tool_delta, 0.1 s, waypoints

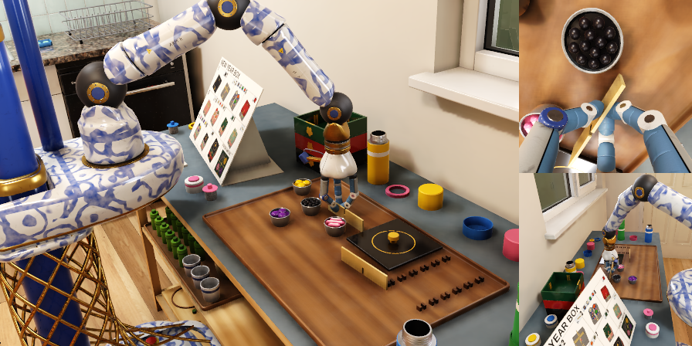R 139 688 1218, 0 100 0, 88 0 47, 0, tips 0 -10 146, 5 4 146, -5 4 145. Base. Camera 725, -4 43 90, 100 8 0

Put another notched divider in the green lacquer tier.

R500501500500500501536t500528481i470481470m531480470 B500500500
